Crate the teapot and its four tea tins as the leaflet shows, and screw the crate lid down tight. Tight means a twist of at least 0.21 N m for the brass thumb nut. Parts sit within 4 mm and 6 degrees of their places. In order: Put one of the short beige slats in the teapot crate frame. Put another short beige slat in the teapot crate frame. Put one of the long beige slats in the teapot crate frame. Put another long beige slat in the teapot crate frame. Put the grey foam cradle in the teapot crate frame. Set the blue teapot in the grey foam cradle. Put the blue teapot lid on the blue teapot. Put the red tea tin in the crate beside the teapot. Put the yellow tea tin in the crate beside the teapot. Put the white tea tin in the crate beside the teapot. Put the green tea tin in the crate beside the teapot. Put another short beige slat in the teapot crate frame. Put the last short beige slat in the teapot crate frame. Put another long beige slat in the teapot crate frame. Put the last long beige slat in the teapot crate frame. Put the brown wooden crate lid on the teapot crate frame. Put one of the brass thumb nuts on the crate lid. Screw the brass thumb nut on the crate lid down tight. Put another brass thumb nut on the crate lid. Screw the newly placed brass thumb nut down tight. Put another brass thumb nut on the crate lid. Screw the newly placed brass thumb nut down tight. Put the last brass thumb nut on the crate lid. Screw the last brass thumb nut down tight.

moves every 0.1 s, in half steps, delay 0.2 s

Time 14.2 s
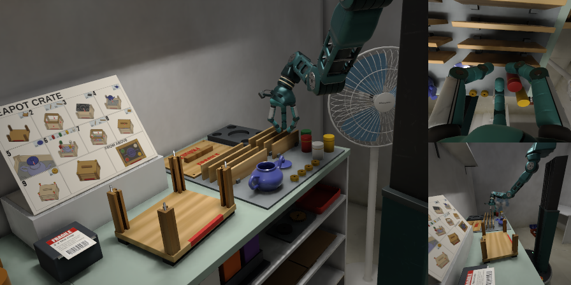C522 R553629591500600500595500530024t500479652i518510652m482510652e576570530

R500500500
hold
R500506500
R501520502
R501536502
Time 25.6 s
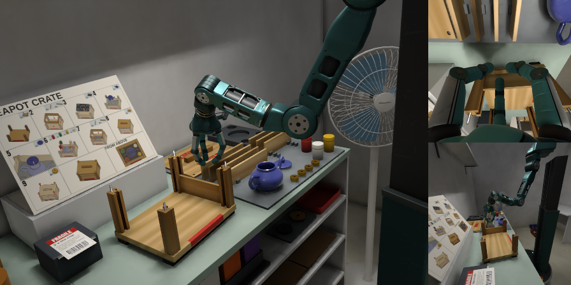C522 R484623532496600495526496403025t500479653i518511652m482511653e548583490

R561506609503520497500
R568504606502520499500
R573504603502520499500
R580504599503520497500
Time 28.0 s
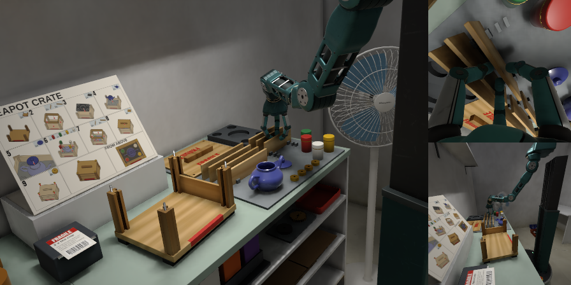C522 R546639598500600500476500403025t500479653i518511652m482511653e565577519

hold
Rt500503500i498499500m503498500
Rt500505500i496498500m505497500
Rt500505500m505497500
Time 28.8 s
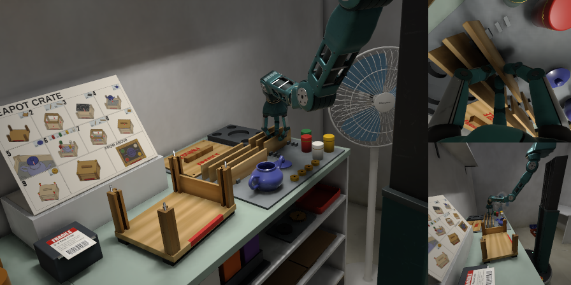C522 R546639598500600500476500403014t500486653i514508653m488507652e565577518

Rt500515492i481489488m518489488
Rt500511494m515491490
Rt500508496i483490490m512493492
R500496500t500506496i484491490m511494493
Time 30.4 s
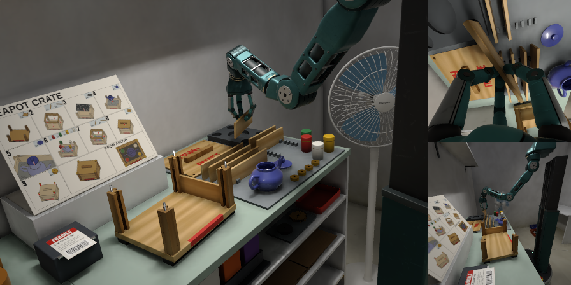C522 R508610585501600502513502401005t500492650i514508652m493504650e549573516

R395470428500468498500t500503498i488493494
R399470423500468500500m506496496
R402468418500468500500
R407468413500468498500
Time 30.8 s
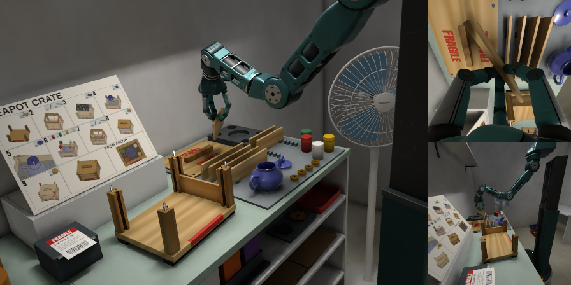C522 R486604570503600503535502407005t500491650i514508652m493504650e538570511

R413468408500468498500t500504498i487492493m508496496
R418470403498468500500t500505497i486492492m508495495
R423470400498468500500
R427472397499468498500t500505498
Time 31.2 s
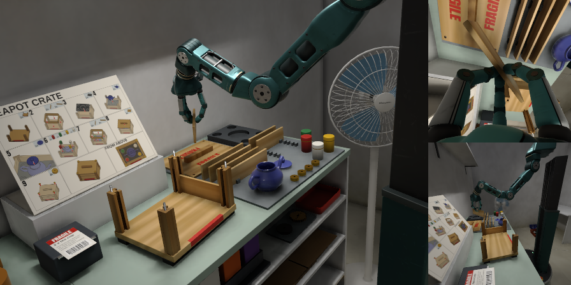C522 R467597551503600504556502417005t500492650i514508652m493504650e528566504

R433480392500468498500
R436490385500468498500
R444496380499468498500
R450498380499468498500t500503498i488493494m507496496
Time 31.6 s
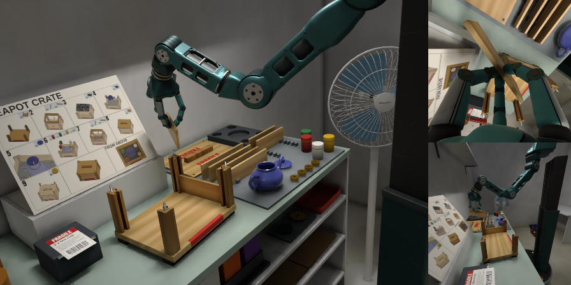C522 R453593528504600505574501433005t500492650i514508652m493504650e521563494

R457502377499468498500i489494495m505497497
R463502376500468498500t500502499i490494495
R468500373500470498500
R474500373499470498500t500502499
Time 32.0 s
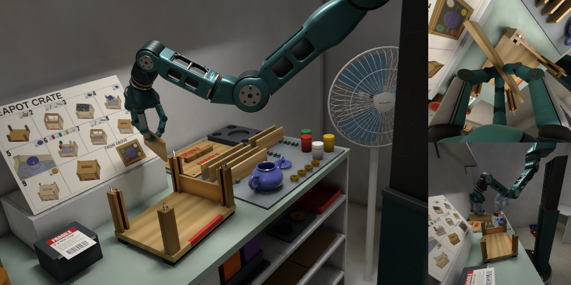C522 R443593502505600506588499452005t500491650i514508652m493504650e516561482

R481502370499468498500
R489504370499468498500t500502499i490494495m504498498
R494506373499470498500
R500514385499474498500
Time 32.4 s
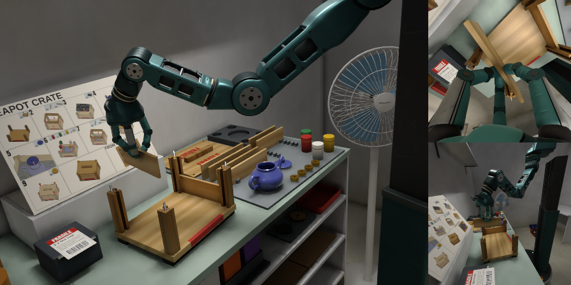C522 R439594471506600507597496476005t500491650i514508652m493504650e514559469

R503530425498482500500t500501499i491495495
R503540470498492500500
R501530496
Rt500503499i490494495m505497497
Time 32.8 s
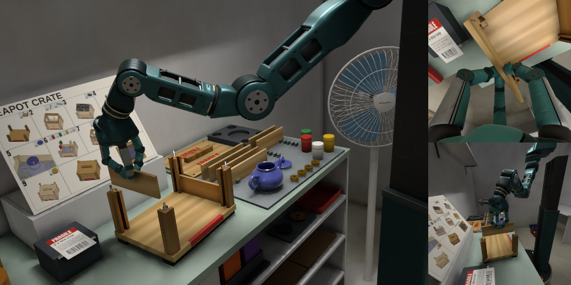C522 R439599458506600508599495487006t500491650i514508652m493504650e516559462

Rt500504498i487493493m507496496
Rt500505498m508495495
Rt500504498m507496496
R504500499504500507500t500503498i488493494
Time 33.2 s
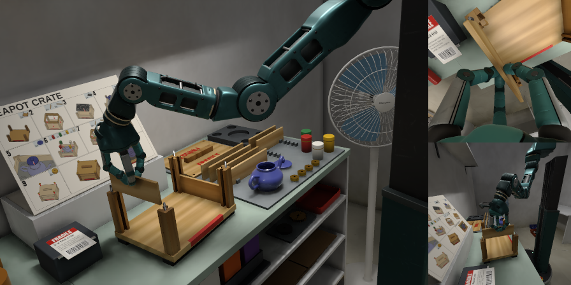C522 R439601458506600507599495487005t500492650i514508652m493504650e516560462

R509502498507502512500i489494494m506497496
R507504497t500502499m505497497
R502506500
R500506502t500504498i487493493m507496496
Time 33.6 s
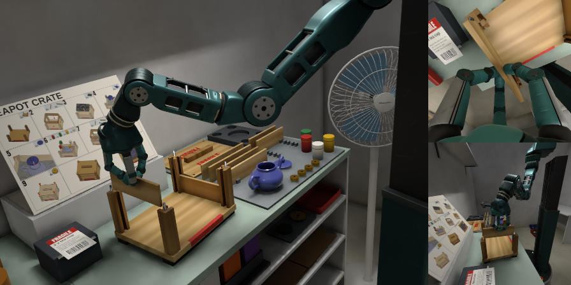C522 R440601458500599510599501486005t500491650i514508652m493504650e519563461

R501508502500498500500
R502508500500498498500
R503506497499500498500
R503502497497500497500i488493493
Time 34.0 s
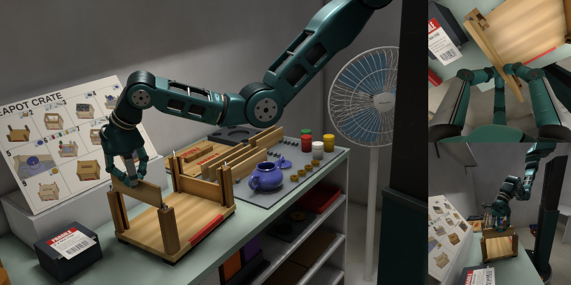C522 R440603458501599511599501487005t500492650i514508652m493504650e519564462

R500502498497500495500
R500504502497502495500
R499504504497504497500
R501504502497502497500
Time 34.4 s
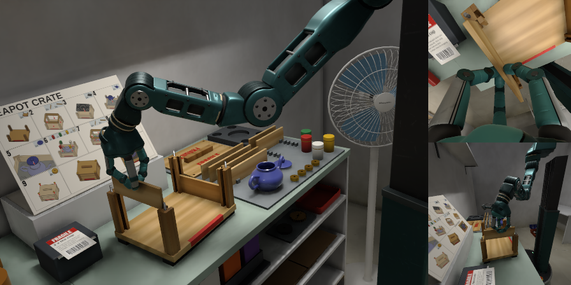C522 R440603457504600509599498486005t500492650i514508652m493504650e518562462

R500502500499498498500
R498504500
R498504500
hold
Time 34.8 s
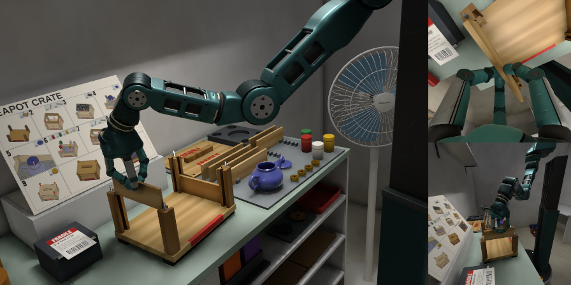C522 R440604458505600507599496486005t500492650i514508652m493504650e518562462

R500500502
hold
hold
R500522498
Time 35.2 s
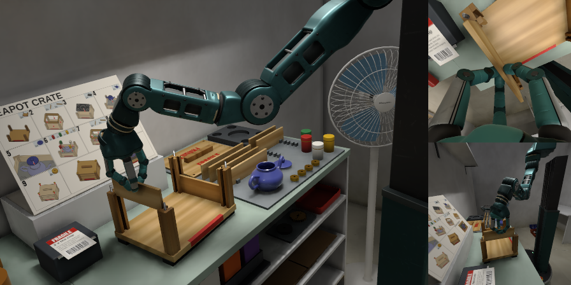C522 R440605458505600507599496486005t500492650i514508652m493504650e518562462

R500546498
R502566500
R500574502
R500580502500500502500
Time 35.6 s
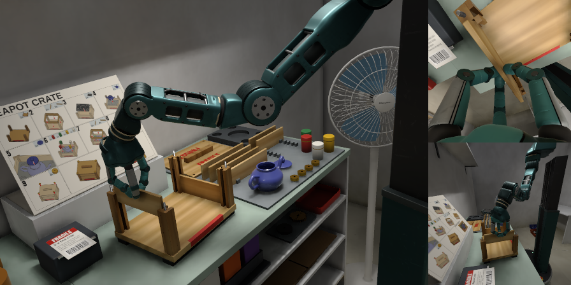C522 R440615458506600507599495486005t500492650i514508652m493504650e519563462

R500578500
R502568500
R502550499
R500528500
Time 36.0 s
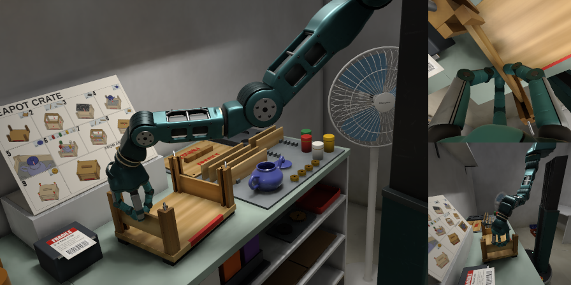C522 R440629458505600507599496486005t500492650i514508652m493504650e519563463

hold
hold
hold
Rt500503498m506497496
Rt500497500i495497497m499500499
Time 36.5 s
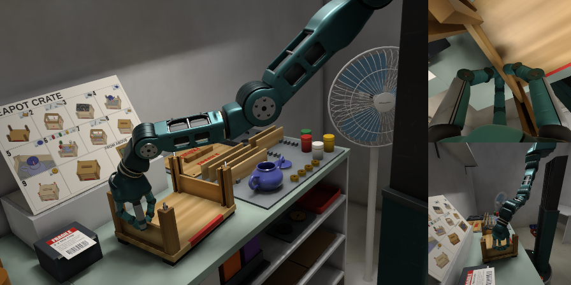C522 R440633458505600507599496486005t500491650i514508652m493504650e519563463

Rt500490502i502501500m491505502
Rt500488503i504502501m489506503
Rt500489503i504503501m489507503
Rt500495502
R500488500t500499500m498501501
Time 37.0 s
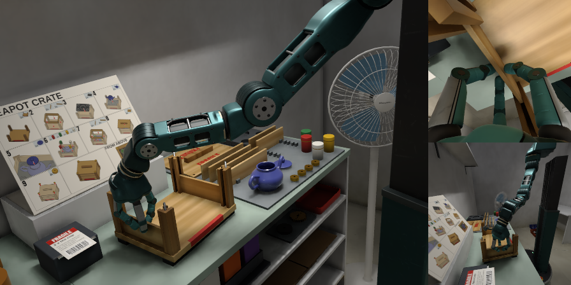C522 R440633458505600507599496486022t500480652i517510652m484509652e519563463

R500466500
R501438506500504500500
R502410517500512500500
R508406545500530502500
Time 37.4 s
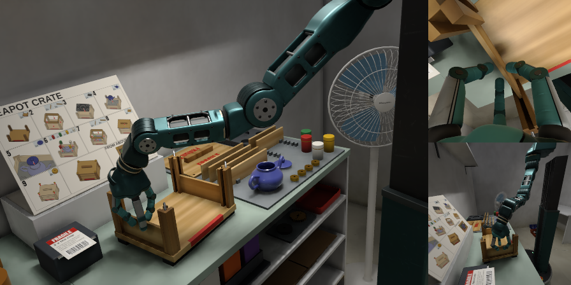C522 R440626458504600507599497485026t500479652i519511653m482511653e520564463

R515428584501556502500
R526456611503576503500
R533472616503582505500
R543482615503584505500
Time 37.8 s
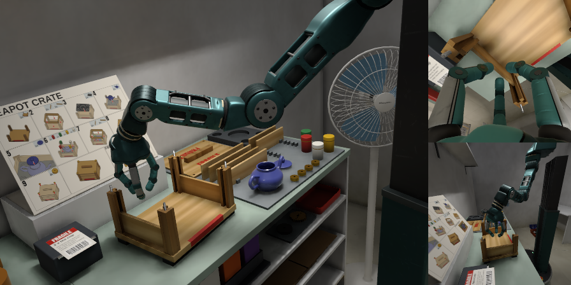C522 R443611473504600506588499452026t500479652i519511653m482511653e520566468

R551484606503586503500
R559484600503586503500
R565486593505586503500
R569494584505584503500
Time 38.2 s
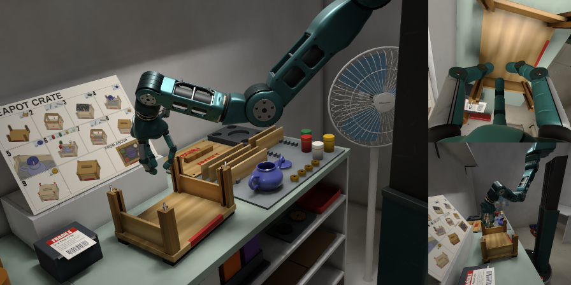C522 R453607495503600504544502410026t500479652i519511653m482511653e522568475

R573500574503584503500
R564504578506582510500
R545506590511580523500
R528508601515576534500
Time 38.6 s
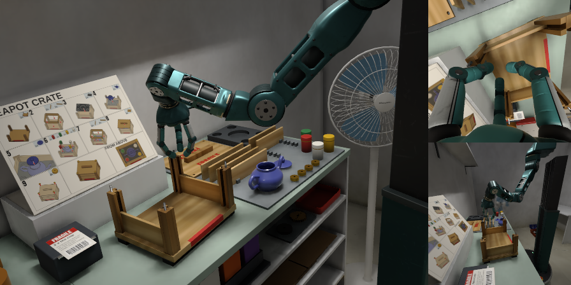C522 R467606511501600505485505401026t500479652i519511653m482510653e526571482

R519508603515572540500
R515510596510568543500
R507510584507566549500
R501510566500564551500
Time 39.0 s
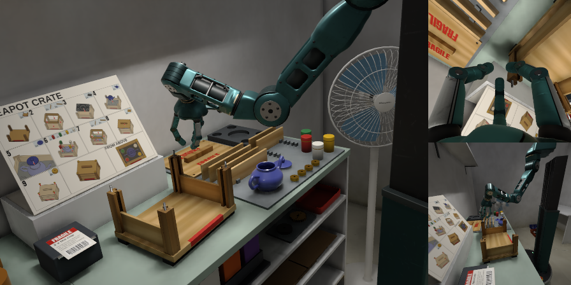C522 R471608533479596519436501423026t500479652i519511653m482510653e531574489

R495508550494562554500
R489508537485562554500
R486506525480562553500
R484506515474560551500
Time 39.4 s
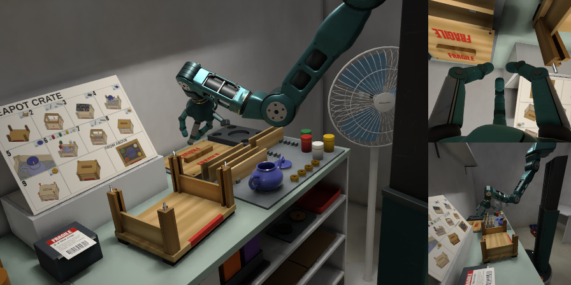C522 R469609544456584531414469460026t500479652i519511653m482510653e537576494

R485508505470560549500
R488506497465560545500
R492506492460562540500
R496506489455562535500
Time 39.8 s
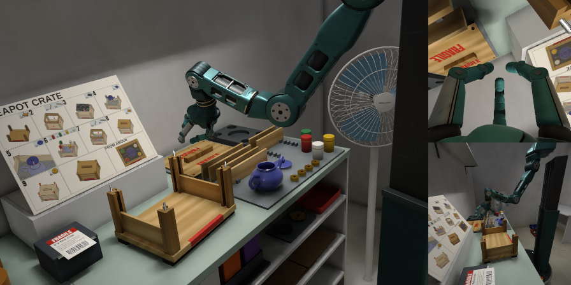C522 R466611546442572538427434515026t500479652i519511653m482510653e540578496

R504508484452562530500
R510510482449562525500
R515512479446562518500
R523512479446562512500
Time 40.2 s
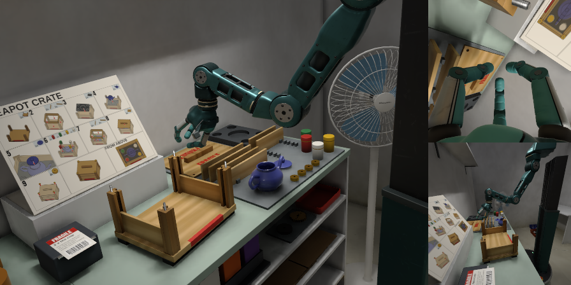C522 R466612543444573539455434560026t500479652i519511653m482510653e544579498

R532512477445562508500
R544514479444562501500
R553516484446562494500
R564518490449564488500
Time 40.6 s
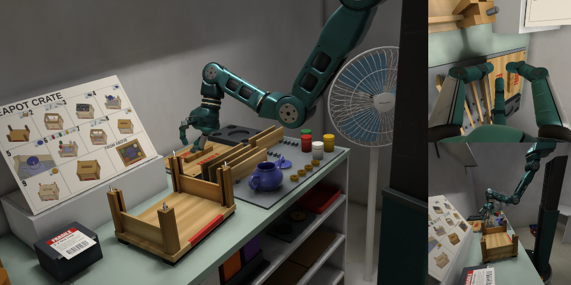C522 R473615538456584531494463593026t500479652i519511653m482510653e548581499

R577520495453566483500
R587522504456568477500
R596524510461568473500
R597524516468570472500
